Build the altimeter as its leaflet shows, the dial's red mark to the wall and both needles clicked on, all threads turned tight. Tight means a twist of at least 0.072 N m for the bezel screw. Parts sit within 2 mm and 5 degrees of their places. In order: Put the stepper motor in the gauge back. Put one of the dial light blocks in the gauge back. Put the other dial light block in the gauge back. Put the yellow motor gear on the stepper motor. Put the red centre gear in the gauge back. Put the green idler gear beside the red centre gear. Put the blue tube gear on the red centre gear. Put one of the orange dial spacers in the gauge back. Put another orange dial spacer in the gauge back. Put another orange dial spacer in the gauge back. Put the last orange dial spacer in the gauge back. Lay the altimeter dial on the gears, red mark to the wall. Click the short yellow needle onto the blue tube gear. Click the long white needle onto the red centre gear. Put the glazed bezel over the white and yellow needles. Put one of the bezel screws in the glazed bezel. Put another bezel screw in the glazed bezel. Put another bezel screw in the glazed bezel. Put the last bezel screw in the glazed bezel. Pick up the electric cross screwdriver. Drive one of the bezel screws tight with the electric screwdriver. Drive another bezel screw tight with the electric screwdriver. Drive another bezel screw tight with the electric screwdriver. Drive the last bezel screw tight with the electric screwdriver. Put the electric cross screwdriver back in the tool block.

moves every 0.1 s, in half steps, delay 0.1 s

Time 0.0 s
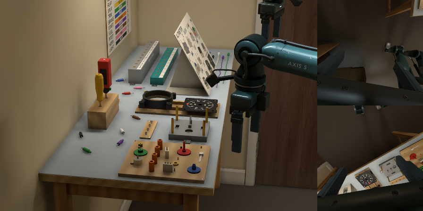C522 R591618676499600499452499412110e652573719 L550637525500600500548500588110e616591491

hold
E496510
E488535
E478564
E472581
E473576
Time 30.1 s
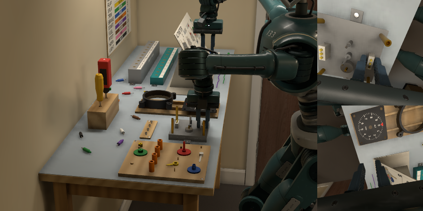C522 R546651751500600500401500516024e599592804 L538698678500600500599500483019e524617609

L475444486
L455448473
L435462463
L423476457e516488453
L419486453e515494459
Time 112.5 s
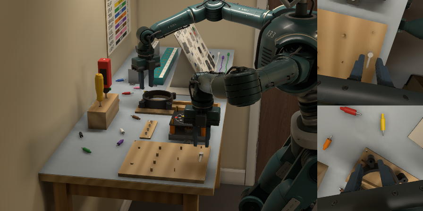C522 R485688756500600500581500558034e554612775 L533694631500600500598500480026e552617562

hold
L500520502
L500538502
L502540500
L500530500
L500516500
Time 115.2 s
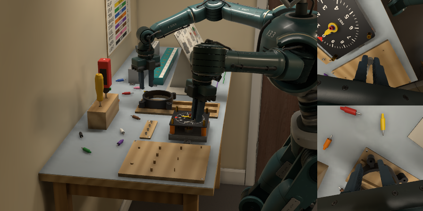C522 R485688756500600500581500558034e554612775 L530682658487599493551500414013e532607589

L491498563498560511500e482492550
L492500560500556510500
L492502560502552510500
L493512554501544508500
L495522543501534506500
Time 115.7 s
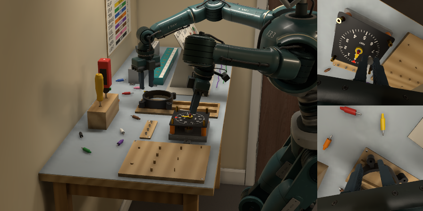C522 R485688756500600500581500558034e554612775 L528682673476597500503501400013e527605604

L498516523501520504500
L499506506
L500500500
hold
L500500500
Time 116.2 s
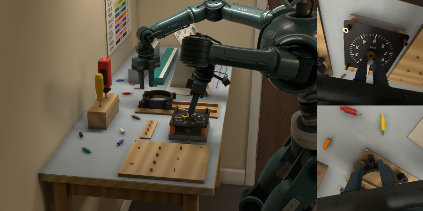C522 R485688756500600500581500558034e554612775 L527685681473596506482501402013e525607608

L500504498500498500500
L500508498502496498500
L500506498502496498500
L500502500500498500500
hold
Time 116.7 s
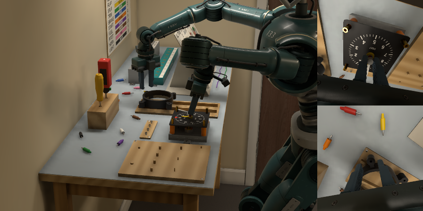C522 R485688756500600500581500558034e554612775 L527686680474596506484502401013e525608608

hold
L498502498
L498504498
L500504500
L500504500
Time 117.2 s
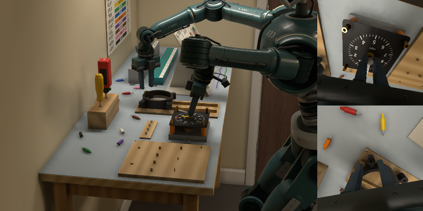C522 R485688756500600500581500558034e554612775 L527686680474596506484501401013e525609608

L498504500
hold
L496504501
hold
L494504501
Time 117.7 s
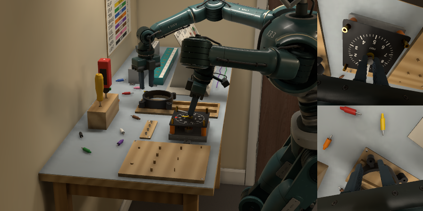C522 R485688756500600500581500558034e554612775 L527686680474596506484501401013e525609608

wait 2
L492504501500500500500
L494504501498500490500
L496506501496500478500
L496506501496500474500
L498506500496500476500
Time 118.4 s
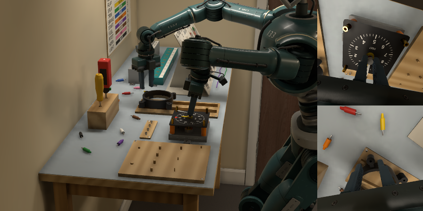C522 R485688756500600500581500558034e554612775 L526686680482598504484501401013e525609607

L498506500497500484500
hold
hold
hold
L500500500500500502500
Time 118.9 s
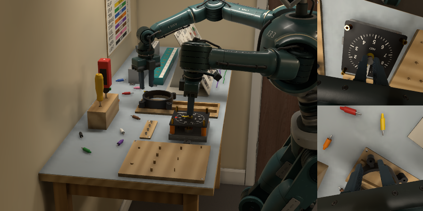C522 R485688756500600500581500558034e554612775 L526687680494600502484501401013e525611607

L500494500501500506500
L500492500502500514500e502482502
L502494500504500522500e503478504
L502496500504500524500
L502496500504500522500
